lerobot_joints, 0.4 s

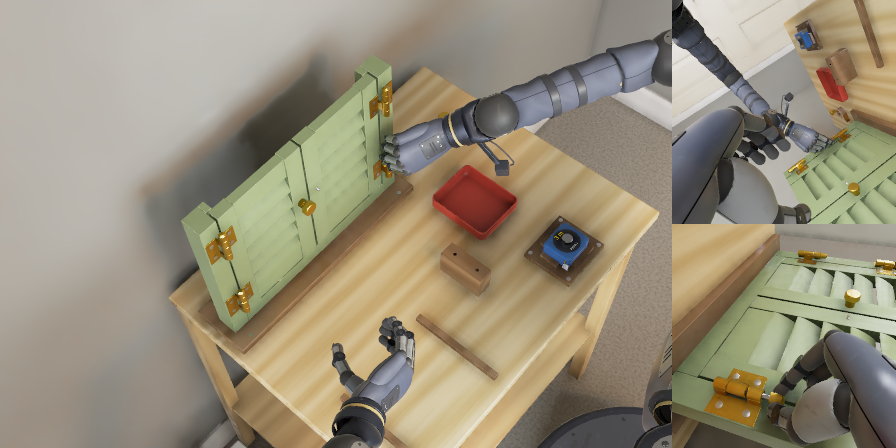R joints 79 51 -88 98 46 -28 -25, 683 -187 154, 79 -19 -58, 23 97 0, 0, tips 15 36 124, 16 56 125, 7 45 63, -10 43 56, -22 42 51. L joints 74 79 -63 109 145 -56 -149, 505 228 310, 77 -58 -29, 64 74 22, 55, tips 15 -11 124, 21 -82 125, 4 -82 125, -13 -83 121, -28 -84 109. Torso joints 634. Base. Camera 202 681 1481, 31 -44 -84, -87 -49 -7
{"right_j1.pos": 78.5, "right_j2.pos": 50.8, "right_j3.pos": -87.6, "right_j4.pos": 98.2, "right_j5.pos": 45.5, "right_j6.pos": -28.1, "right_j7.pos": -25.1, "right_grip.pos": 0, "right_thumb_x.pos": 14.9, "right_thumb_y.pos": 36.0, "right_thumb_z.pos": 123.7, "right_index_x.pos": 16.2, "right_index_y.pos": 56.3, "right_index_z.pos": 125.4, "right_middle_x.pos": 6.7, "right_middle_y.pos": 44.7, "right_middle_z.pos": 62.8, "right_ring_x.pos": -9.7, "right_ring_y.pos": 42.9, "right_ring_z.pos": 56.1, "right_little_x.pos": -21.5, "right_little_y.pos": 41.9, "right_little_z.pos": 51.2, "left_j1.pos": 73.7, "left_j2.pos": 78.9, "left_j3.pos": -63.0, "left_j4.pos": 109.3, "left_j5.pos": 145.2, "left_j6.pos": -55.7, "left_j7.pos": -148.7, "left_grip.pos": 58, "left_thumb_x.pos": 14.9, "left_thumb_y.pos": -11.3, "left_thumb_z.pos": 124.1, "left_index_x.pos": 21.4, "left_index_y.pos": -81.6, "left_index_z.pos": 124.9, "left_middle_x.pos": 3.8, "left_middle_y.pos": -81.7, "left_middle_z.pos": 125.3, "left_ring_x.pos": -12.9, "left_ring_y.pos": -82.9, "left_ring_z.pos": 121.3, "left_little_x.pos": -27.9, "left_little_y.pos": -84.3, "left_little_z.pos": 109.0, "t1.pos": 634.4, "forward.pos": 0.0, "left.pos": 0.0, "turn_left.pos": 0.0}

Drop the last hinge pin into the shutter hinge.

{"right_j1.pos": 77.2, "right_j2.pos": 50.5, "right_j3.pos": -87.3, "right_j4.pos": 97.7, "right_j5.pos": 44.0, "right_j6.pos": -27.5, "right_j7.pos": -24.5, "right_grip.pos": 0, "right_thumb_x.pos": 18.9, "right_thumb_y.pos": 61.2, "right_thumb_z.pos": 112.8, "right_index_x.pos": 21.0, "right_index_y.pos": 30.5, "right_index_z.pos": 113.1, "right_middle_x.pos": 6.6, "right_middle_y.pos": 44.7, "right_middle_z.pos": 62.7, "right_ring_x.pos": -9.9, "right_ring_y.pos": 42.2, "right_ring_z.pos": 55.7, "right_little_x.pos": -21.9, "right_little_y.pos": 41.8, "right_little_z.pos": 51.5, "left_j1.pos": 73.7, "left_j2.pos": 78.9, "left_j3.pos": -63.0, "left_j4.pos": 109.3, "left_j5.pos": 145.2, "left_j6.pos": -55.7, "left_j7.pos": -148.7, "left_grip.pos": 58, "left_thumb_x.pos": 15.1, "left_thumb_y.pos": -10.7, "left_thumb_z.pos": 124.1, "left_index_x.pos": 21.4, "left_index_y.pos": -81.4, "left_index_z.pos": 124.9, "left_middle_x.pos": 4.5, "left_middle_y.pos": -82.1, "left_middle_z.pos": 125.2, "left_ring_x.pos": -12.9, "left_ring_y.pos": -82.7, "left_ring_z.pos": 121.3, "left_little_x.pos": -27.8, "left_little_y.pos": -84.8, "left_little_z.pos": 109.0, "t1.pos": 634.4, "forward.pos": 0.0, "left.pos": 0.0, "turn_left.pos": 0.0}
